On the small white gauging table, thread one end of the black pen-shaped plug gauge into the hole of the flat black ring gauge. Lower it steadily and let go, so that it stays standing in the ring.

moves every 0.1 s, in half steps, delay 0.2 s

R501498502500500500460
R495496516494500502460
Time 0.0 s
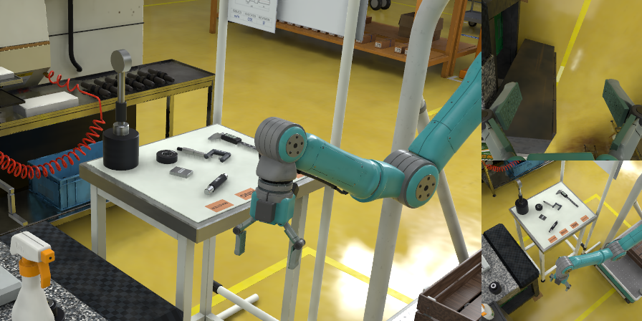C523 R524674534496599485592497460096

R485494538486500502460
R477492564476502504500
R470488583468502504500
R469484598460502507465
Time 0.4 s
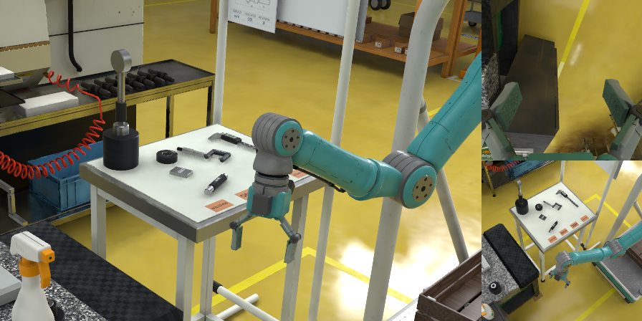C523 R523674538495598480592496460096

R468478609455502510500
R470476615456506512500
R473476616463508514500
R475482616475510514500
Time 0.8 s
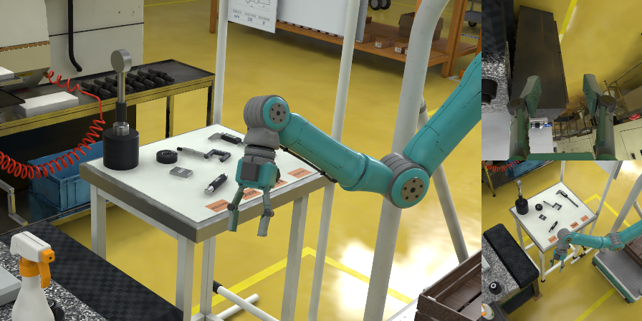C523 R516670558489588453591490461053

R473488618487510511500
R474494620497510509500
R476496621502512508500
R476500621504512507500
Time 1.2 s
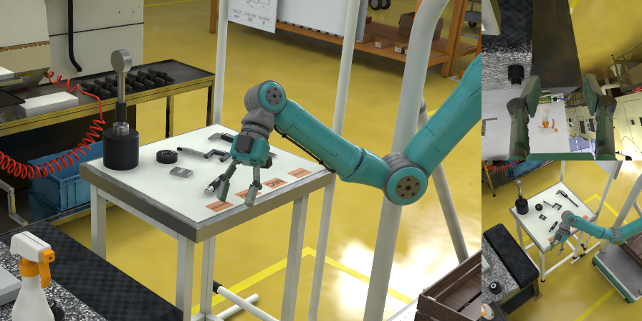C523 R510667584478575437589490456053

R478502621505514509500
R480506620504514507500
R482512619504516505500
R485518608503514503500
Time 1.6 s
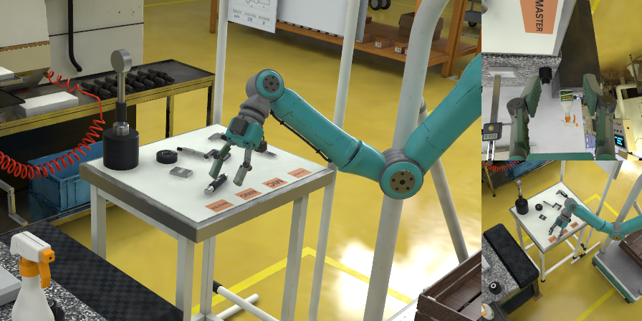C523 R504667614466574442585498447053

R489524590503512501500
R492520566502510499500
R496516546502508499500
R499508528
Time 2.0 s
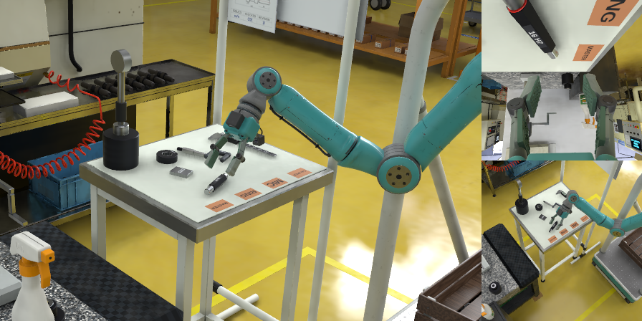C523 R500672636459574447579500439053

hold
R501498502500502500500
hold
hold
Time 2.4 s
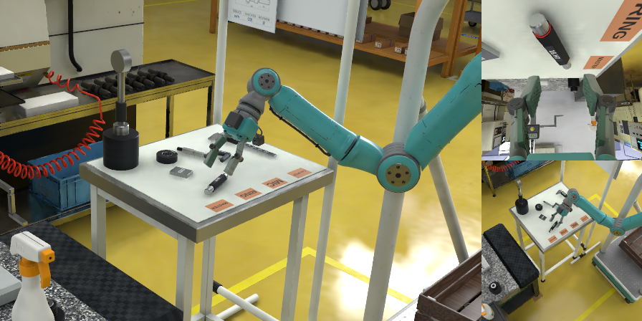C523 R500674641458575448578500437053

R502500499501494502500
R501506502501486502500
R497512503500480500500
R497518503500474500500
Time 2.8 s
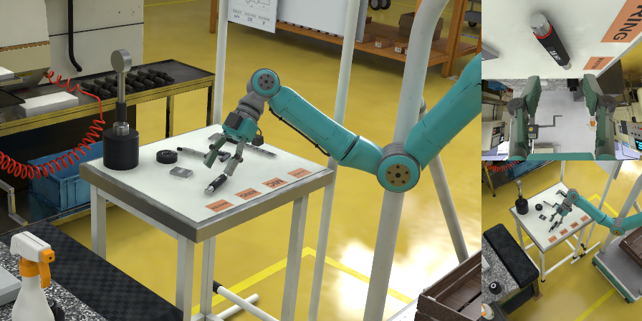C523 R499674641458574448578500438053

R499524503500472500500
R501528502500476500500
R503526501500484500500
R502520499
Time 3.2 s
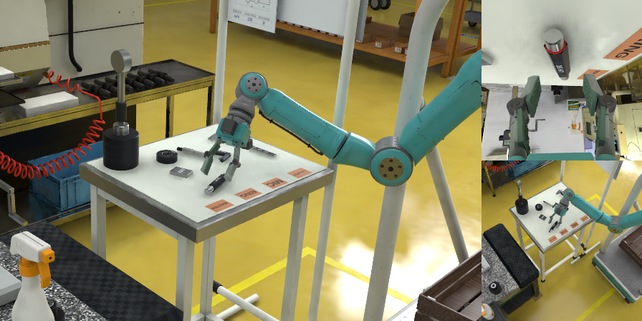C523 R498680642470574440589500455053

R500512500
hold
hold
hold
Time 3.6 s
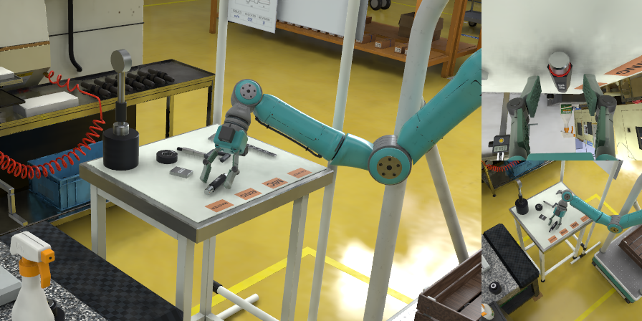C523 R498684642473574439591500460053

hold
hold
R504494501
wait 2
R502496499500498500460
R502496499500498500460
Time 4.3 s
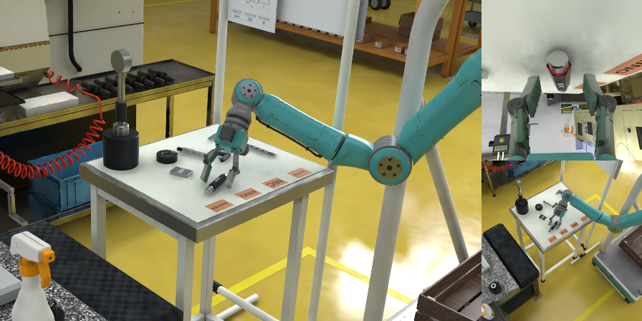C523 R499684642473575439591500459053

R503496501500500500460
R503498501
R503498501500500500460
R502498499500500500474
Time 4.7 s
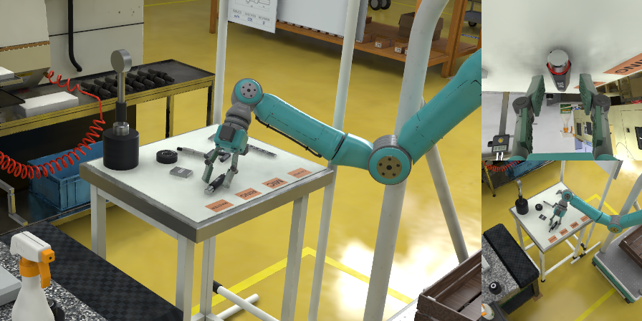C523 R499684642473575439592500460036

R502496499
R501482502501500502500
R499460504503500503500
R495444510512494511500
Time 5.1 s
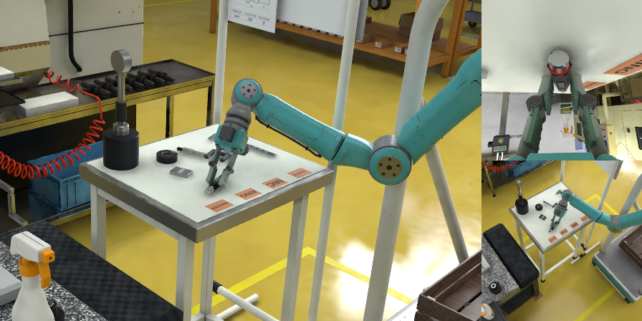C523 R499683642473575439592500460021

R487438517526486521500
R481442525538480527500
R477452533543478530500
R474464536548476531500
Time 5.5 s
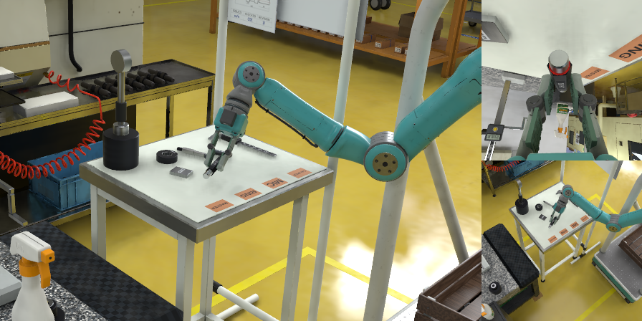C523 R496672645468579448593516467021

R474474538549474528500
R472480537549474526500
R472484537550474524500
R474486538551472521500
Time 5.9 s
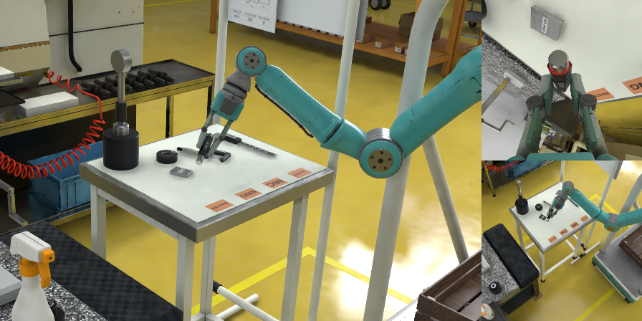C523 R490665653458586471590543496021

R474490538552472519500
R474492536554472516500
R476494535553474514500
R476496535554474512500
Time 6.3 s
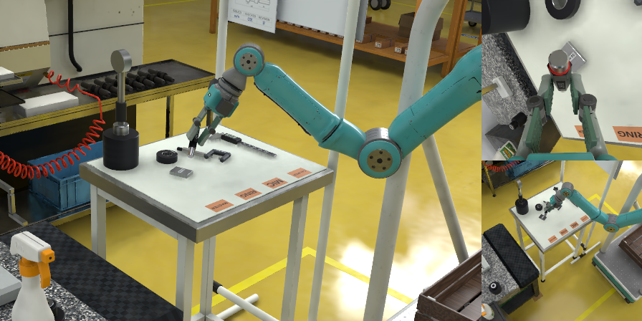C523 R484663661449586494580550534021

R477500533556472509500
R476502531554474505500
R476504531556474505500
R479506526551476502500
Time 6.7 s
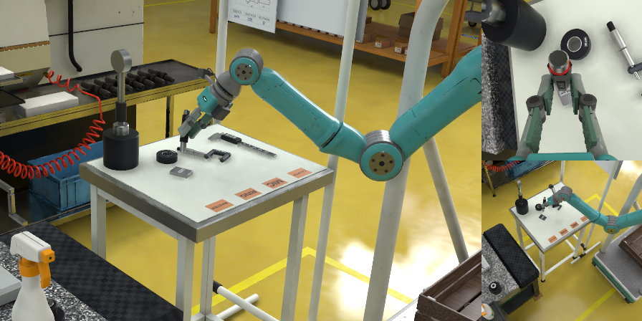C523 R478663669442579517566534567021

R483508520542482501500
R488508514532488502500
R493508511523492501500
R496506506513494500500
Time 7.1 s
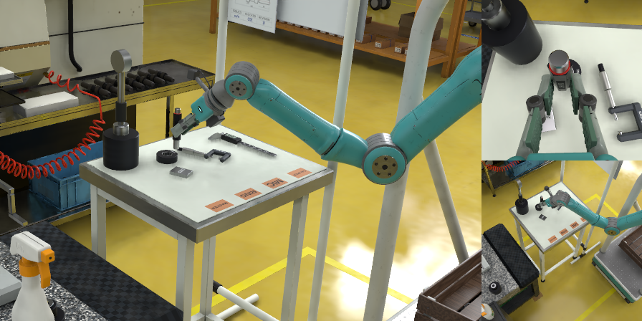C523 R473665674437570534553507584021

R499500503
R503498501500500500500
hold
hold
R495498504
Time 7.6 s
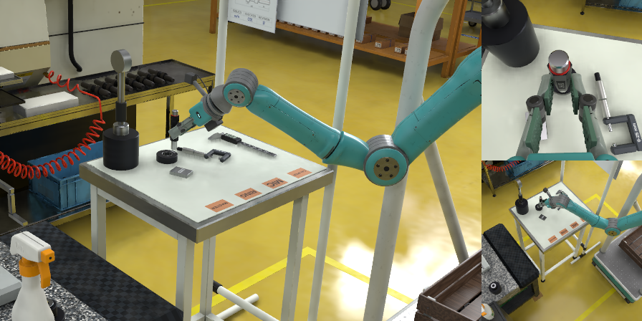C523 R472666675436567538551500586021

R487500511
R483504512
R485508511
R490514509499502503500
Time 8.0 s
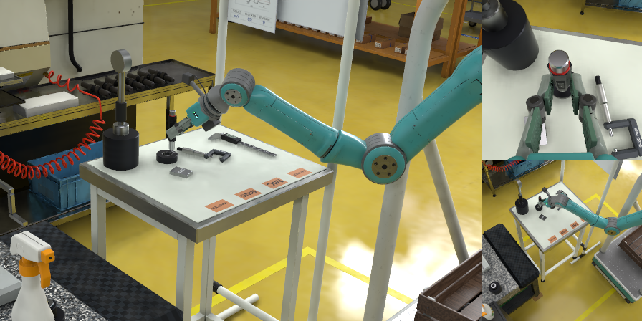C523 R469667676436567538551500586021

R497516505
R501516502
R502514499
R502514499
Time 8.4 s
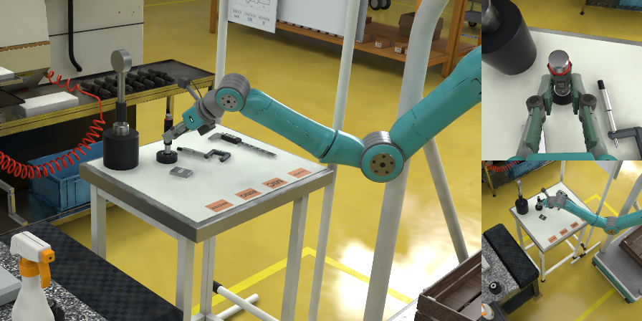C523 R467671678436566538551501586021

R502516499
R503512501
R503506501
hold
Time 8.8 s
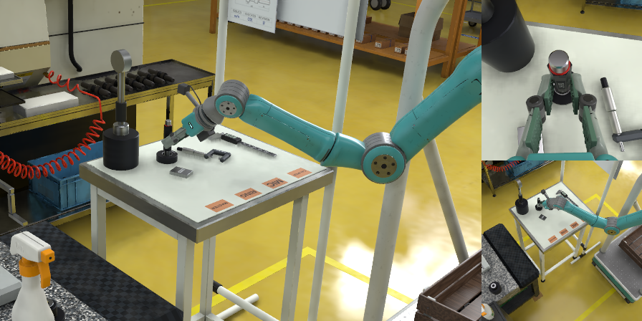C523 R467675678436566538551501586021

hold
R502498499500500500532
hold
hold
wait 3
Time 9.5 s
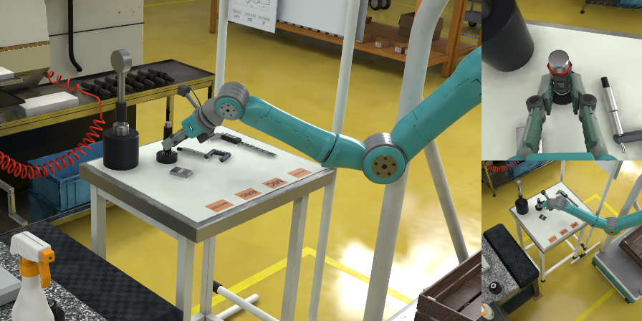C523 R467676678435566538551501586022

hold
hold
R506492498
R520480491
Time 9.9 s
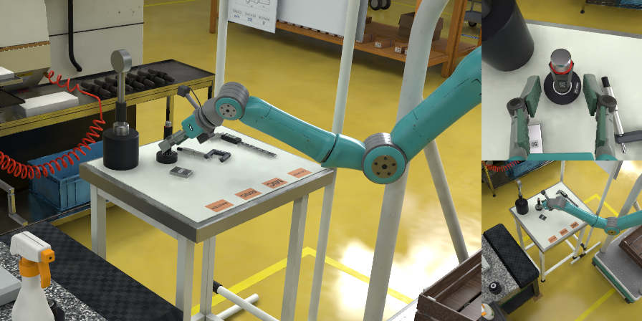C523 R467676678436566538551501586053

R536464482
R550444473
R558426466
R562420463
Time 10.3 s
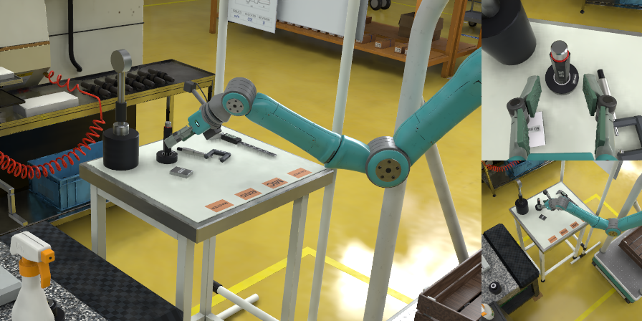C523 R472671675435566538551501586053

R556422467
R543436477
R529456486
R515478493
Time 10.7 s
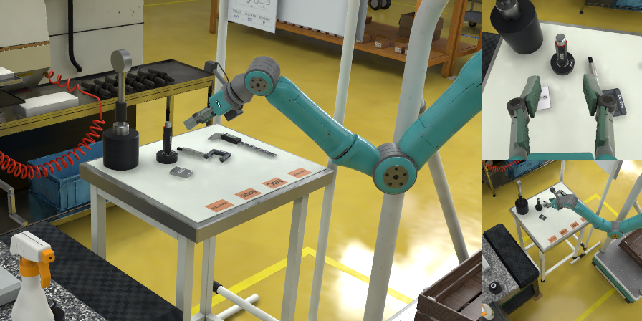C523 R485654668435566538551501586053

hold
hold
R503496501
hold
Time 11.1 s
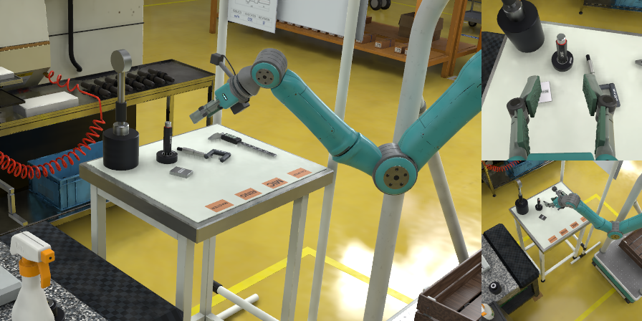C523 R487651666435566538551501586053

hold
hold
hold
hold
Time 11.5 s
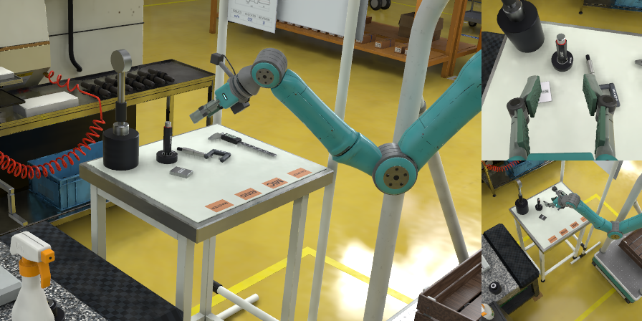C523 R487650666435566538551501586053

hold
hold
hold
hold
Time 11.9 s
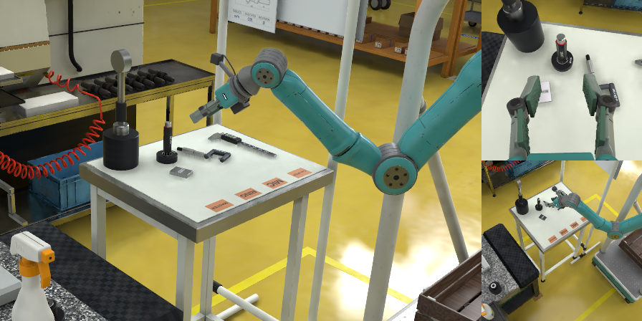C523 R487650666435566538551501586053

done
